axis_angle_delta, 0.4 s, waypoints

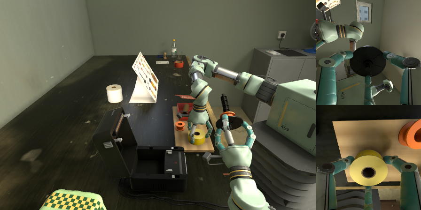R 401 -250 868, 0 0 -100, -79 -61 0, 78, tips 0 -46 147, 41 24 147, -42 24 146. L 421 -25 1081, -34 -84 42, 60 15 78, 80, tips 0 47 146, 42 -25 146, -42 -25 146. Base. Camera 824 402 1456, -28 -83 -48, -94 33 -1

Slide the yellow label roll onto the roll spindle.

right position: -0.6 0.4 6.8; rotation: 0.93 -0.36 0.02 6.1; gripper: 6.2; thumb: 0.0 3.0 -0.9; index: -3.9 -2.3 -1.6; middle: 3.9 -2.2 -1.5
left position: 0.0 0.0 0.0; gripper: 6.5; thumb: 0.0 -2.9 -0.8; index: -4.0 2.0 -1.6; middle: 4.1 2.0 -1.6
base: 0.0 0.0 0.0
